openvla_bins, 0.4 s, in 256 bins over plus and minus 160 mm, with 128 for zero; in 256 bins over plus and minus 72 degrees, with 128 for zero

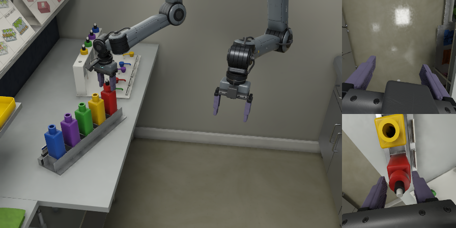R -288 -129 1819, -1 80 60, -87 -30 39, 52. L 205 0 1382, -7 89 46, -94 -21 27, 94. Base. Camera 1183, 1 -80 -60

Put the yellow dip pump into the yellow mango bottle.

123 90 116 128 106 111 158 128 128 128 128 128 128 255 128 128 128
